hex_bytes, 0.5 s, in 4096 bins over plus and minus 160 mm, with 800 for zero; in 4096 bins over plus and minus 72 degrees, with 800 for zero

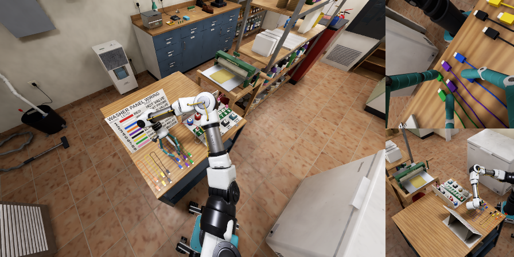R -103 818 353, 52 70 -49, -51 71 48, 43, tips 0 -28 199, 25 14 199, -24 14 199. Base. Head -71 56. Camera 900, 0 83 56, 100 0 0

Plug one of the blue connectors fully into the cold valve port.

85E917901800800800C00800800800800800800800800800800800800800800
